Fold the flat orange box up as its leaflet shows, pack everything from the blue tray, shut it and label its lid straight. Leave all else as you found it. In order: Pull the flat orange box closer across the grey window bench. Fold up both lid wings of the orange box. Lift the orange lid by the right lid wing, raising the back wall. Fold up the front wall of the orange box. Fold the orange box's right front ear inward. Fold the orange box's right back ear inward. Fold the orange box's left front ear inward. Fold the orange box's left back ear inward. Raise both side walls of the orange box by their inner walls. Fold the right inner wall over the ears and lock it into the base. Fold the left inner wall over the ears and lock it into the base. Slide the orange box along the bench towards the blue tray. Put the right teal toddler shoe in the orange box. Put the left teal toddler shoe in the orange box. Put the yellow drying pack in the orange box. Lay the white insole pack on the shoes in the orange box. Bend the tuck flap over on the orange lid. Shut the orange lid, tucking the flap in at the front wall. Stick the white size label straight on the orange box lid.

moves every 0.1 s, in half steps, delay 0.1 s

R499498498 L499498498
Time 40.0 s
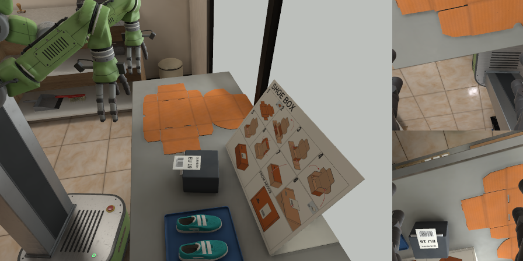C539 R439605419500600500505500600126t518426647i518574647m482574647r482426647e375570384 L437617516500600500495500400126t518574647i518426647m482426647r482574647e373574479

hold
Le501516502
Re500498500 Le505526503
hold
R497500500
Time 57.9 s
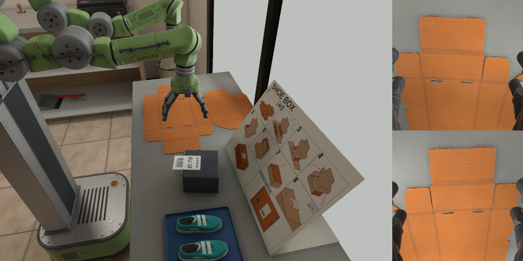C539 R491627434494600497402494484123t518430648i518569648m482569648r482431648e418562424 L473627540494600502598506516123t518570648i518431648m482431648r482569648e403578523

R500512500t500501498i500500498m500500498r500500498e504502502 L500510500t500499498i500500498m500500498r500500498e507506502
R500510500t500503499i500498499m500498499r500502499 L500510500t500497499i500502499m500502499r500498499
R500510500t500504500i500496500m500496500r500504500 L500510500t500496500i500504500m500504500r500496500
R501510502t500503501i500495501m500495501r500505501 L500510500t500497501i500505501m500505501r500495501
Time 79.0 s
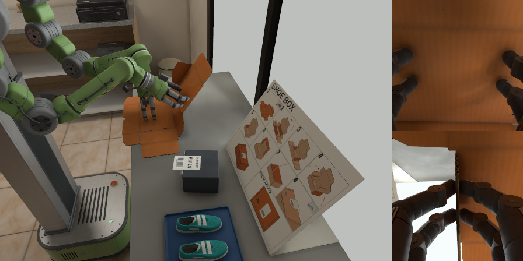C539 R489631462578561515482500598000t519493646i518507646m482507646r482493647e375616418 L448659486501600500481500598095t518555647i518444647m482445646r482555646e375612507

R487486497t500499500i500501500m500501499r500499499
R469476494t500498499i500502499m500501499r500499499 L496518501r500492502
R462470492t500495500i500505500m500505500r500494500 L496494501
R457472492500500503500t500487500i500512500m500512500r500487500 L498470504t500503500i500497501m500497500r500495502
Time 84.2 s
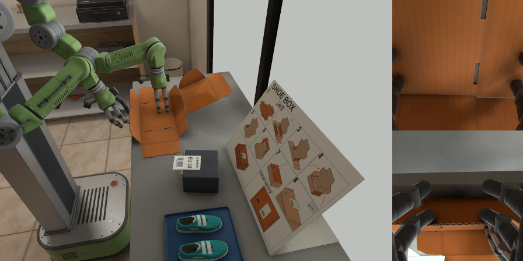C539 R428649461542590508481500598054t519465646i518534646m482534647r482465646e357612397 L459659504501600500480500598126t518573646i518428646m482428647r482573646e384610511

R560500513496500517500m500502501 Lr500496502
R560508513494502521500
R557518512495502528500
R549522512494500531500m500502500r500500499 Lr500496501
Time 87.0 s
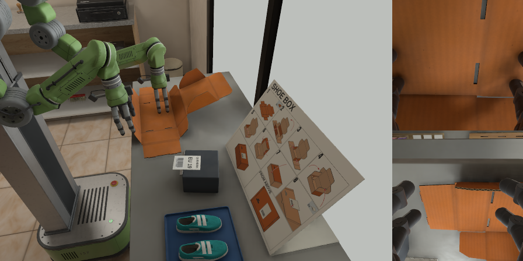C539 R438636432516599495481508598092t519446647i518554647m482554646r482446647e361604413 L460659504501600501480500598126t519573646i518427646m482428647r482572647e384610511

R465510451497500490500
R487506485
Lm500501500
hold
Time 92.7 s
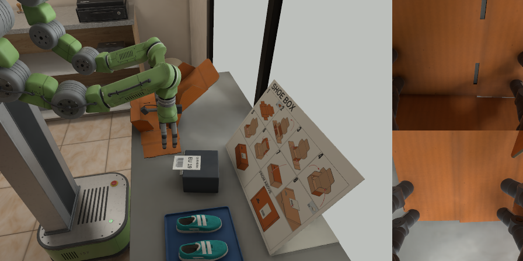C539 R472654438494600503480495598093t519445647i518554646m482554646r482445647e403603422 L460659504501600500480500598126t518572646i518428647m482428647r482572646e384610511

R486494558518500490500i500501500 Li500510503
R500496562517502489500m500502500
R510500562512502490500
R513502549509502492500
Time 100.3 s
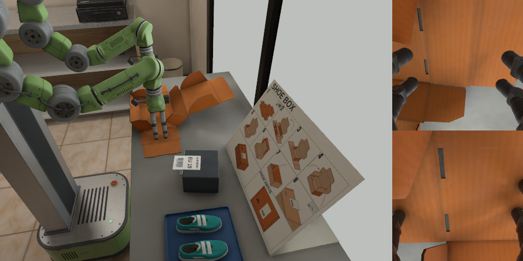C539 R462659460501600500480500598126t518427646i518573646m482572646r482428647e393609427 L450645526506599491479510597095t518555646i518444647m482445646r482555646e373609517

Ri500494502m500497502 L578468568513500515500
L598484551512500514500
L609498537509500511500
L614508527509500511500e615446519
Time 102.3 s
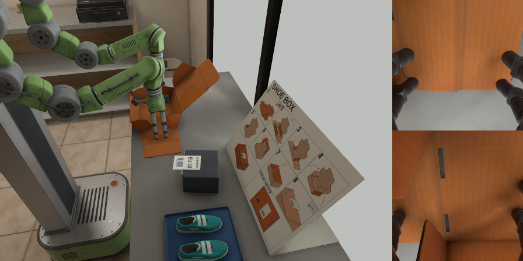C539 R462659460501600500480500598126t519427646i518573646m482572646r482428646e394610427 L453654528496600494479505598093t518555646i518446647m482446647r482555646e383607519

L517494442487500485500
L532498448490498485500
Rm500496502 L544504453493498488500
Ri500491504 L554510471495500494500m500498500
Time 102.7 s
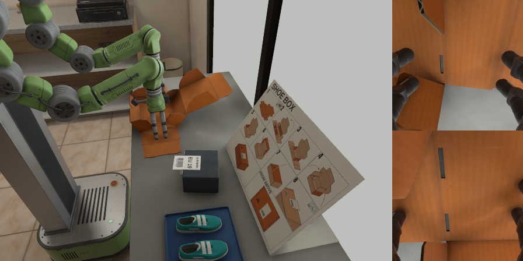C539 R462659460501600500480500598126t518428646i518573646m482572646r482428647e393610427 L457653515508599486480515597093t518555646i518445647m482446647r482555646e379610516

L560514491496500501500
L547512500m500498500
L523506502
Rm500496502 L504502502500500500500
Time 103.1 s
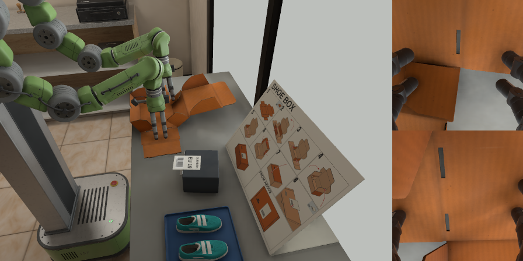C539 R462659460501600500480500598126t518428646i518573647m482572647r482428647e393610427 L466655513507598484480518596094t518555646i518445647m482445647r482555646e387609516

Ri500491503
L503502500
R496528498 L503502500
R496496498 L486494499502500499500
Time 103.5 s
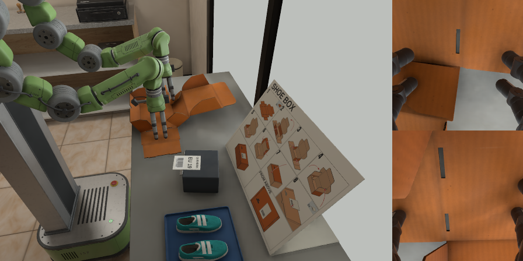C539 R462659460501600500480500598126t518428646i518573647m482572647r482428647e393610427 L466654513508598484480518596094t518555646i518445647m482444647r482555646e387609516

R496454498r500503501 L465486495503500497500
R499416498t500506502i500493502 L452478493504500499500m500501500
R496398498t500494498i500502498m500501499r500499499 L448472491506500498500
R496402493500494500500t501491497i500505497m500501498e510440502 L452458493507500499500e476502496
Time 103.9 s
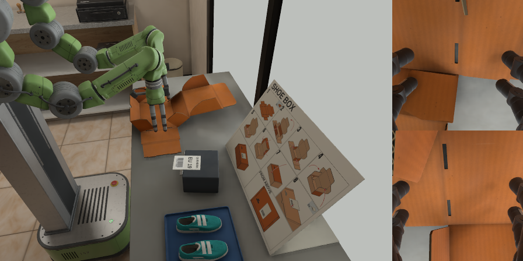C539 R462647460500600500480500598109t518439650i518564650m482569648r482431648e394606427 L460651512509599486480516597093t518555646i518445647m482444647r482555646e381611516

R500416484500488500500t501495497m500502498r500499499 L461442496510500499500m500501500
R506448466500480500500i500500499m500498499r500503500 L475428505513506503500
R510480453500472500500t500505501i500496501m500496501r500505501 L483426514514512504500t500498500i500501500m500502500r500498500
R511498447500466500500t500514502i500481503m500481504r500519503 L486446527511522504500t500496501i500505501m500505501r500494501
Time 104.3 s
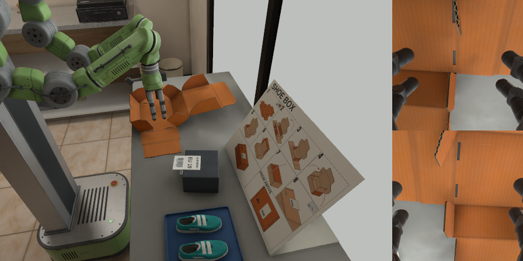C539 R462633455501600501469500595118t519433646i518567647m482568647r482432647e395596426 L452638513509599493483508598093t518555646i518445647m482445647r482555646e376609514

R509502448502466499500t500504500i500497499m500497499r500502499 L485478538505532503500t500499500i500502500m500502500r500498500
R508502447500466497500i500500498m500499498r500500498 L486496546504536502500t500497500i500506500m500506500r500494500
R508502447499466498500t500498499i500502498m500502498r500499498 L487500547504538502500t500491500i500514500m500514500r500486500
R509504448499466498500t500506499i500498499m500498499r500502499 L487502547504538502500t500498500i500501500m500501500r500499500
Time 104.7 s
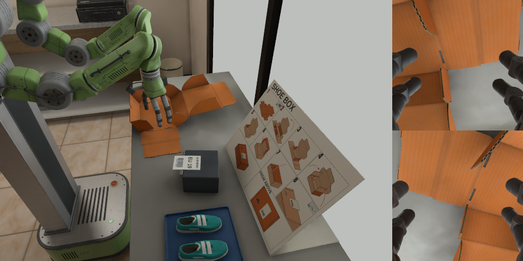C539 R465633443502600502446500584106t518439647i518561647m482562647r482438647e393595423 L450633521507600496505504600085t518551647i518450647m482450647r482550647e375602516

R509504448500466497500t500505500i500494500m500494500r500506500 L487502544504538502500t500495500i500508500m500508500r500492500
R509504448502466499500t500504500m500491500 L487504544504536502500t500503500i500495500m500495500r500506500
R509506451500466500500t500504500i500495500m500494500r500506500 L487504544504536502500t500501500i500497500m500497500r500503500
R507510455499468498500t500507500i500495500m500496500 L488506541504536502500t500501500
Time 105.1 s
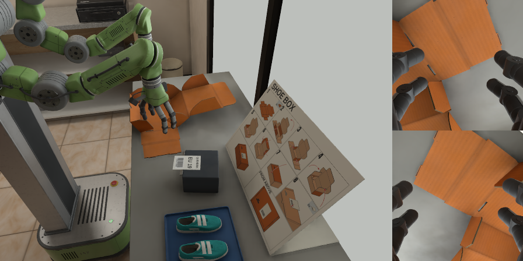C539 R467634432502600503426499568095t518444647i518556647m482555647r482444647e393593420 L447634531504600496533502595077t518547647i518455647m482455647r482545647e374599517

R506512461499468498500t500508500i500495500m500496500r500504500 L488510539503536500500t500499500i500500499m500500499r500500499
R505516465499466498500i500495500m500495500r500505500 L490514535503536500500t500496500i500506500m500506500r500494500
R504518468497466500500t500501500i500495500r500505500 L491516533504536502500t500498500i500501500m500501500r500499500
R504522471497466500500i500495500m500495500r500505500 L492518530504538502500t500497500i500504500m500504500r500496500
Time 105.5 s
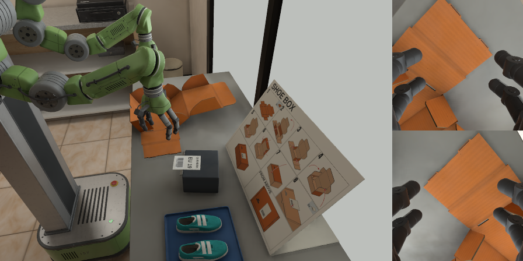C539 R469637424501600502412500547081t518453647i518550647m482550647r482449647e393593418 L445637539503600497557501582075t518546647i518455647m482455647r482545647e373598519

R504524473497466500500t500500499i500495500m500495500r500505500 L492522528503538500500t500499500i500500499m500500499r500501500
R502526477497466500500t500502500r500504500 L492526525503536500500t500498500i500504500m500505500r500495500
R503524479497468500500t500503500i500497500m500497500r500504500 L494526524503536500500i500501500m500501500r500499500
R503524479497468500500t500503500m500498500 L494528524503536500500i500500501m500500501
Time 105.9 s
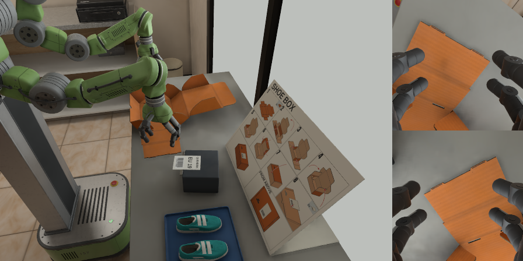C539 R470643419500600501403500523076t518453646i518545647m482545647r482455647e394594417 L444642545501600498577500563071t518544647i518457647m482458646r482543647e373598520

R503528479497466500500t500503500i500497500m500497500r500503500 L494530524504536502500t500498500i500501500m500499500
R502528477499466498500t500501500i500497500m500497500r500503500 L492530522504536502500t500497500i500505500m500505500r500495500
R502526477499466498500t500508500i500486499m500486499r500514499 L494528521503536500500t500499500i500501500m500501500r500499500
R502526480497466500500t500501500i500499500m500499500r500501500 L494530521503536500500t500497500i500504500m500505500r500495500
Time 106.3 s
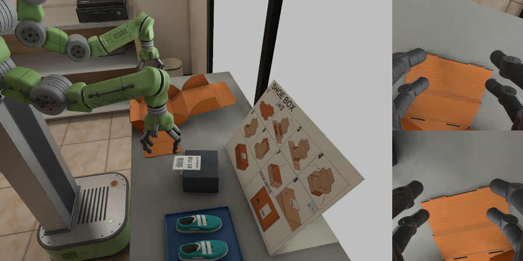C539 R471649414500600500400500499070t518456646i518542647m482542647r482458647e394595416 L443648550499600500592500540066t518542647i518460647m482459647r482541647e373599521

R503526482497468500500t500509499i500489499m500489499r500511499 L494528521503536500500t500499500i500499500m500499500r500501500
R501516486497480500500t500499500i500505500m500505500r500495500 L496518514503524500500
R498506494499492498500
hold
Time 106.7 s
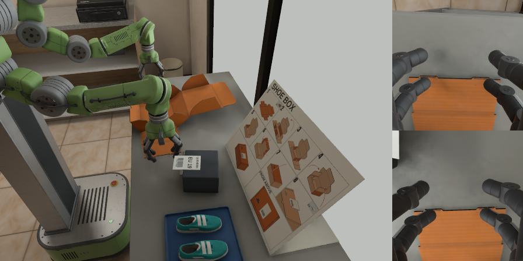C539 R472653411500600498402500480058t518461646i518536646m482536646r482464646e395596415 L442653554499600502598501520065t518541647i518460647m482460647r482540647e373601522

hold
L497498500
hold
L497498500
R497498500 L494496499
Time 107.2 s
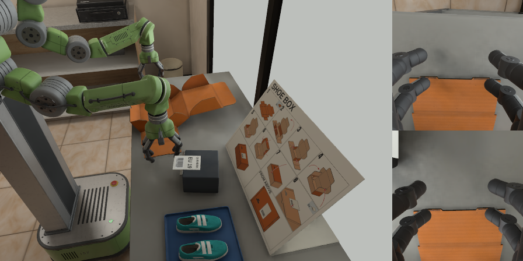C539 R472653411501600498402500480065t518459646i518540646m482540646r482460646e394596415 L442653554499600502598500520065t518541647i518459647m482459647r482541647e373601521

R494496499 L493496501
L494498499
hold
hold
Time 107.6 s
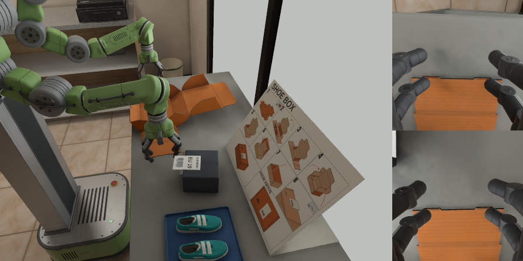C539 R471653411501600498402500480065t518459646i518540646m482540646r482460646e394596415 L441653554499600502598500520065t518541647i518459647m482459647r482541647e372601521

R500502500 L500502500
R500516500 L500516500
R498530501 L498530501
R497534500 L497532500
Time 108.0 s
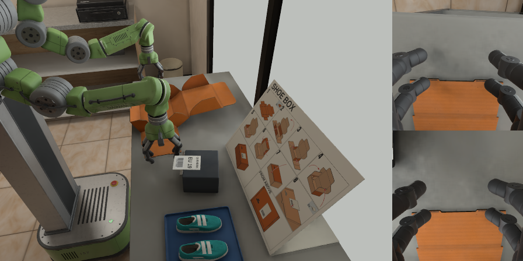C539 R471655411501600498402500480065t518459646i518540646m482540646r482460646e394596415 L441655554499600502598501520065t518541647i518459647m482459647r482541647e372601521

R497528500 L499528498
R497514503 L499516496
R495508507 L499506490
R495508512r500499501 L500506487
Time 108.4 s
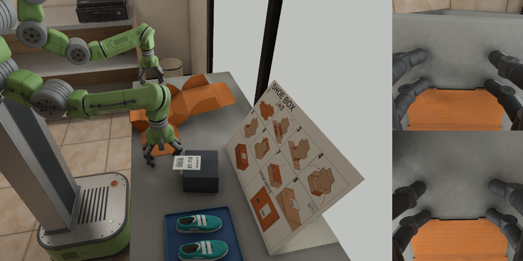C539 R471659411501600498402501480065t518459646i518540646m482541646r482460646e394598415 L441659553499600502598500521065t518541647i518459647m482459646r482540646e372603521

R495506512r500499501 L501504486
R495502509m500501501 L501500489
R495496509 L499494490
R495486509504500502500m500501501r500498501 L499484490494500499500r500501500
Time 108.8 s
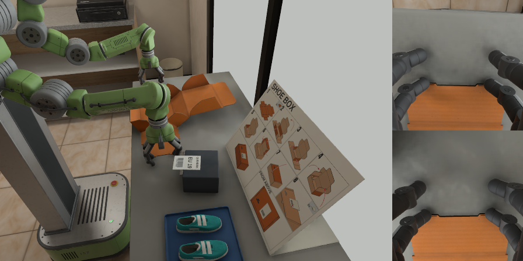C539 R471659412501600497402501480065t518459647i518540646m482541646r482460647e393598416 L442659552499600503598500520065t518541647i518459647m482459647r482540646e372603521

R496478511510500502500m500501501 L500476487490500498500
R493472514514500504500 L498472486486500496500r500501500
R493470516517500504500 L499470483483500496500
R491470520518500503500m500502500 L502470477482500497500r500501500
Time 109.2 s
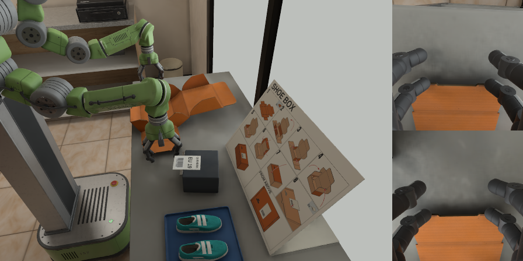C539 R471654413500600503402501480065t518459647i518540646m482540647r482460647e394597415 L442654552501600497598500520065t518541647i518459647m482460646r482541647e372602521

R492470525519500505500 L502470475482500497500
R492470528518500506500 L503470472482500497500
R493468526517500504500r500498499 L504466473482500497500
R492466528517500504500m500502500 L504464473482500497500
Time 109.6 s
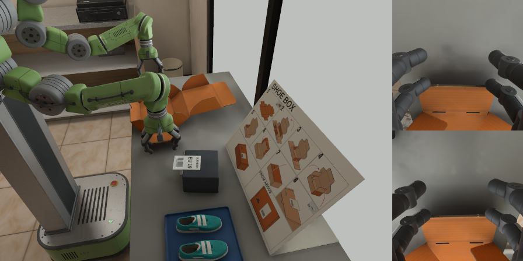C539 R470647417497599515402500480065t518459647i518540646m482541647r482459647e395594414 L443647547503599486598500520065t518541647i518459647m482460646r482542646e373599523

R490462529517500504500 L503462469482500497500m500499501
R490462535514500504500 L505464462485500497500
R489464540513500503500 L507464458489500499500m500498500
R489466546510500502500 L507466455492500499500
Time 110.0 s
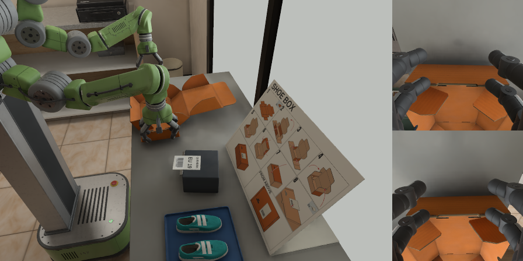C539 R469639424495597525402500480065t518459647i518540646m482541647r482458646e396591414 L444639540505597475598500520065t518541647i518459647m482460647r482542646e373596523

R487468547507500502500 L507466452493500498500r500500501
R487470550506500501500 L509470448493500498500
R486472556r500501501 L509474443r500499500
R485478560503500500500 L510478440
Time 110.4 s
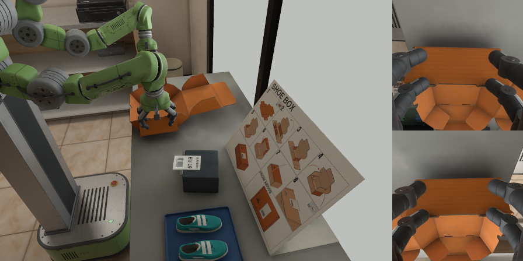C539 R467633434494595529402500480065t518459647i518540646m482542647r482457646e395589416 L446633530506595470598500520065t518541647i518459647m482458647r482542647e374594521

R486486561 L511484439m500501500
R486494561m500499500r500502500 L511492439
R486498561 L513498437m500501500
R486506561501500502500r500502500 L511506439
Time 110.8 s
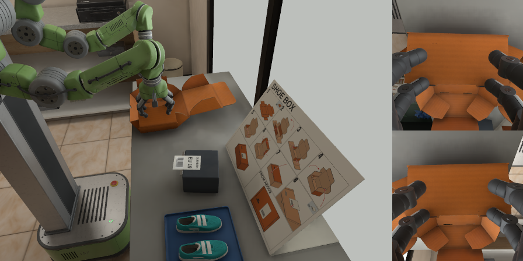C539 R464630448494595530402500480065t518459647i518540646m482542647r482458647e394590419 L449630517506595470598500520065t518541647i518459647m482458647r482541647e374594519

R486508558 L509510443
R489508537 L505506462
L501502486
hold
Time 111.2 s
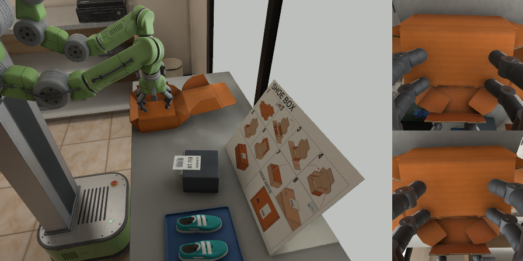C539 R462631457494595530402500480065t518459647i518540646m482542647r482459647e393593421 L451631507506595470598500520065t518541647i518459647m482459647r482541647e375597516

hold
R504494471 L492494530
R511490441r500502500 L487490560
R512494427 L482494572
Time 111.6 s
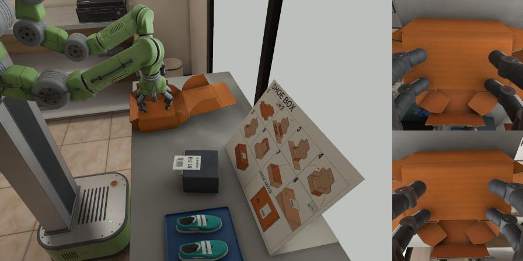C539 R463631453494595530402500480065t518459647i518540646m482541647r482459647e393592421 L450630511506595470598500520065t518541647i518459647m482459647r482541647e375597517

R512502427497500500500r500501500 L484502571503500500500
R514510429494500499500 L484510571506500501500
R515514430493500498500r500499500 L484516571507500502500
R512526433493500498500 L485526567507500502500
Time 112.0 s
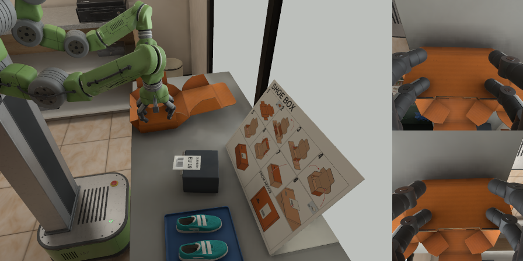C539 R466632438494596529402500480065t518459647i518540646m482541647r482460647e394590417 L447632526506596471598500520065t518541647i518459647m482459647r482541647e374594520

R510536437493500498500 L486534561508500501500
R511540441493500498500e504506489 L485542557
R508540447t500498500i500503500m500502500r500497500 L488538551506498501500i500501500
R503524466 L500510534508488506500t500496499i500506499m500506499r500494499
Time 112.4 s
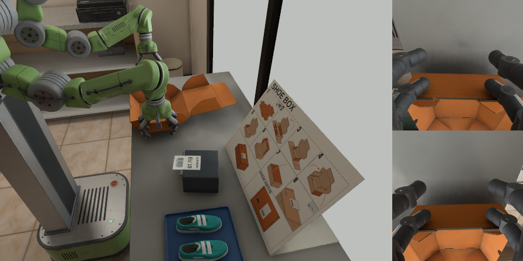C539 R468639425495597525402500480065t518459647i518540646m482541647r482459647e395591415 L444639540505597475598500520065t518541647i518459647m482459647r482541647e373596522

R497504487t500498500r500497500 L510478515512476514500t500498500i500502500m500502500r500498500
R493494495t500497500i500503500m500503500r500497500 L515460506513470518500t500495500i500506500m500507500r500494500
R492494496 L517458502511470517500t500488499i500516498m500516498r500484498
R492494496t500496500i500504500m500504500r500496500 L520460499512470514500t500498500i500503500m500503500r500497500
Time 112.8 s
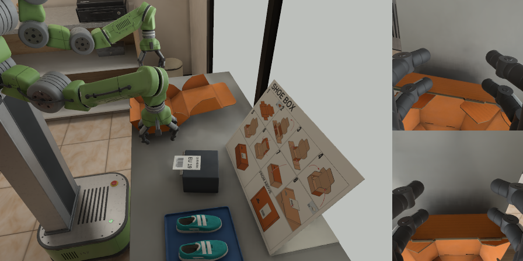C539 R468641421495597524402500480072t518456647i518544646m482544647r482456647e395591414 L447635543499598482592508537056t518536647i518464647m482464646r482536646e378593524

R493494498t500498500r500497500 L523464496512468514500t500492498i500511498m500510498r500489498
R493494498t500495500i500505500m500505500r500495500 L532468492509466511500t500503501i500495501m500495501r500505501
R493494498 L540472485505466506500t500501501i500498501m500499501r500501501
Rt500497500 L545480478503464500500t500502501m500496501r500504501
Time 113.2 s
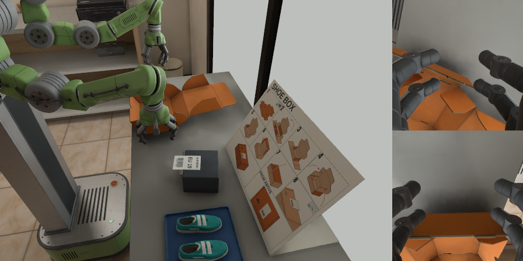C539 R467640421495597524402500480080t518452647i518548646m482548647r482452647e394591414 L453628542493599488580512559044t518531646i518471646m482471646r482529646e385586525

L549484472502464496500t500497500i500501500m500501500r500499500
L552486469503464495500t500495499i500506499m500506499r500494499
L554484468502464493500t500498500i500502500m500502500r500498500
L554486468502464493500t500496499i500505499m500504499r500495499
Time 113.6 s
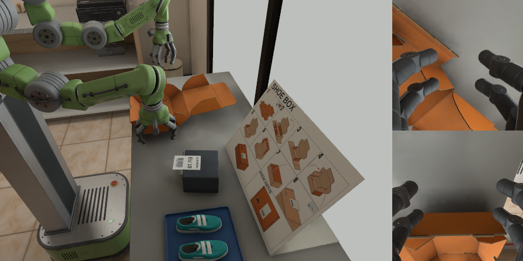C539 R467640421495597524402500480084t518450647i518550646m482550647r482450647e394591414 L464625537498599490561510578041t518529646i518472646m482472646r482528646e394587524

L552488469502464493500t500489498i500514497m500513497r500486497
L552490469502464493500t500497501i500502501m500502501r500498501
L552492469501464494500t500494499i500509498m500509499r500491499
L551496471502464496500t500502501i500496502m500497502r500504502
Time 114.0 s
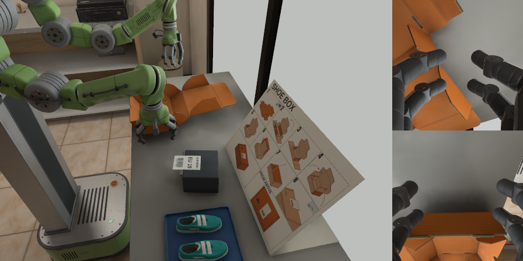C539 R467640421495597524402500480084t518450647i518550646m482550647r482450647e394591414 L476623530504600491539506592028t518523646i518479646m482478645r482521645e402590523

L549502472505464496500t500498500i500500501m500500501r500500501
L549506472505464496500t500498500i500503500m500502500r500498500
L548510473503464497500t500499500i500501500m500501500r500499500
L548512473503464497500t500498500i500505499m500505499r500495499
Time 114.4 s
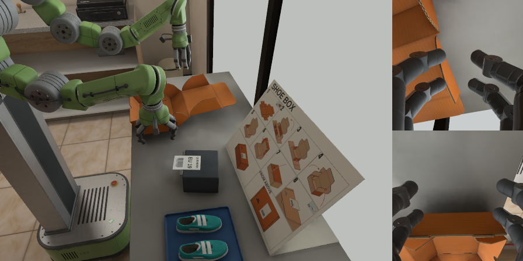C539 R467640421495597524402500480084t518450647i518550646m482550647r482450647e394591414 L488624524507600496513503599024t518521646i518481646m482480646r482520646e411591520

R497498500 L546512474503464497500t500491497i500514495m500514495r500486495
L546512474503464497500t500497501i500502501m500502501r500498501
L543512477503466497500t500494498i500509497m500508497r500492497
L527508485503478497500t500503502i500494503m500495503r500506503
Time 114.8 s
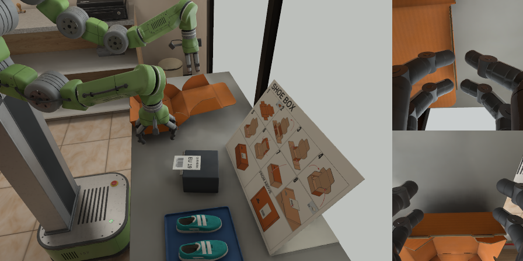C539 R467640421495597524402500480084t518450647i518550646m482550647r482450647e394591414 L498627518508600500486501599012t518515645i518488645m482487645r482512645e419589516

Lt500502501
hold
hold
hold
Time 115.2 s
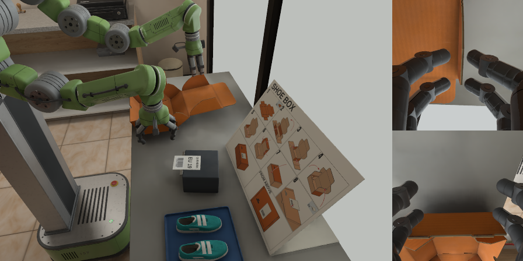C539 R467640421495597524402500480084t518450647i518550646m482550647r482450647e394591414 L501628517509600502480500598017t518517646i518484647m482484646r482517647e421587515

hold
L497500503
L497500503
hold
hold
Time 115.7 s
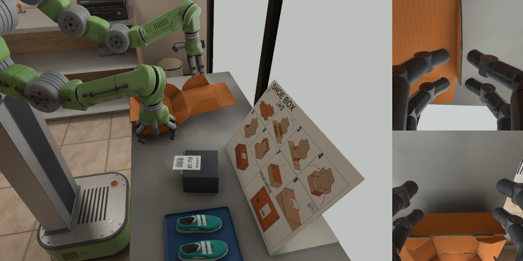C539 R467640421495597524402500480084t518450647i518550646m482550647r482450647e394591414 L501628518509600502480500598018t518517646i518483647m482484647r482517647e421587515

R497498505 L498526501t500499499i500503499m500502499r500497499
R495498509 L503554503t500494498i500509497m500509497r500491497
R495500512 L503556503t500499500i500502500m500502500r500498500
R495498512 L501538502t500492498i500512496m500512496r500488496
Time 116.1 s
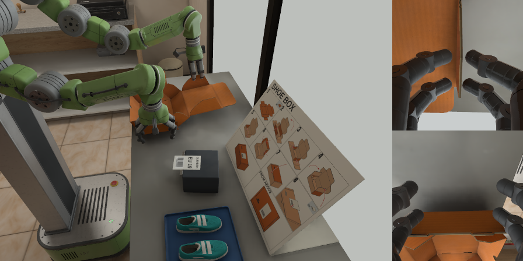C539 R466640422495597524402500480084t518450647i518550646m482550647r482450647e393591414 L501635518508600502480500598010t518514645i518488645m482488645r482512645e421589515

R496498508 L498518501t500501502i500497502m500497502r500502502
Lt500497499i500505498m500505498r500495498
L497500500t500503501i500493502m500494502r500506502
Lt500499500i500500501m500500501r500500501
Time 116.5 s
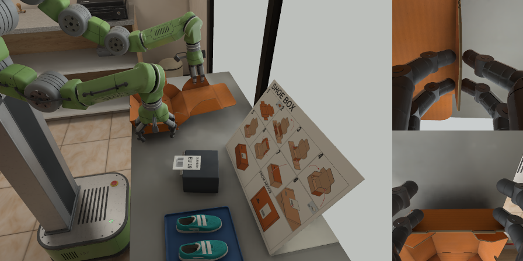C539 R466640423495597524402500480084t518450647i518550646m482550647r482450647e393591414 L502639518509600502480500598005t518512645i518491645m482491645r482509645e420590515

Lt500498501i500501502m500501502r500499502
Li500503501
Lt500496500i500505500m500504500r500495500
Lt500496501i500505500m500505500r500494500
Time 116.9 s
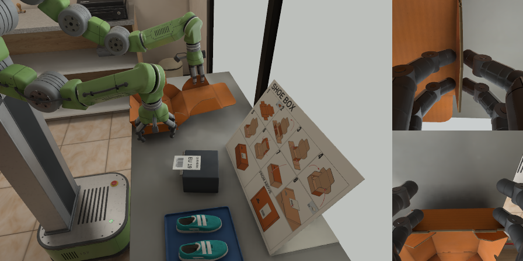C539 R466640423495597524402500480084t518450647i518550646m482550647r482450647e393591414 L502639518509600502480500598003t518510646i518491647m482491647r482510647e420590515

Lt500496501r500499500
Lt500496498i500508496m500508496r500492496
Lt500486492i500522487m500522487r500477487
Lt500477485i500533477m500533477r500466477
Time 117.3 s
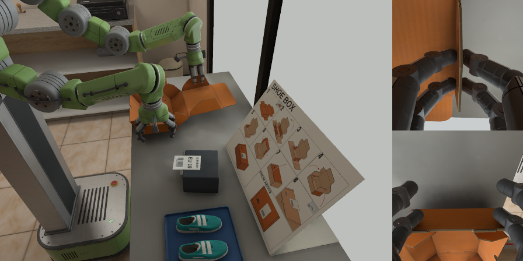C539 R466640423495597524402500480084t518450647i518550646m482550647r482450647e393591414 L502639518509600502480500598000t518508647i518493647m482493647r482508647e420590515

Lt500476484i500535476m500534476r500464475
hold
Li500534477
Lt500477486
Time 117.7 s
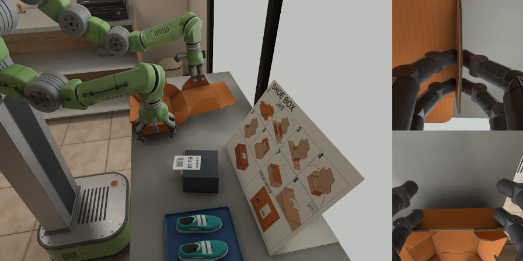C539 R466640423495597524402500480084t518450647i518550646m482550647r482450647e393591414 L502639518509600502480500598000t518507645i518494646m482494646r482507646e420590515

hold
R495496504t500499500i500502500m500502500r500498500
R489488522499500498500
R483478543497500497500t500498500
R480468554496500495500t500497500i500503500m500502500r500497500
